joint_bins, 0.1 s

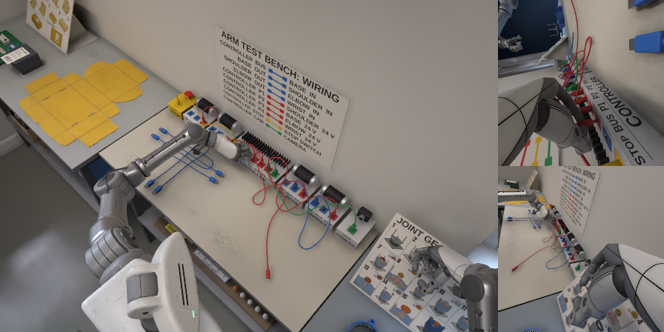R joints 50 78 -18 106 117 -83 2, 562 -330 1124, -25 23 -94, 67 74 0, 10, tips 17 32 122, 18 69 123, 7 47 80, -11 43 71. L joints 24 55 -11 88 110 -51 -126, 727 390 879, 87 -19 -46, 20 98 -4, 0, tips 18 -40 122, 19 -61 123, 7 -49 67, -12 -47 60. Torso joints 680. Base. Camera 5 -279 2058, 45 41 -79, 68 -73 0

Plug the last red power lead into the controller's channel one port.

128 128 128 128 128 128 128 25 128 128 128 128 128 128 128 128 128 128 128 128 128 128 128 128 128 128 129 0 128 131 130 127 125 131 128 128 128 128 128 128 128 128 128 128
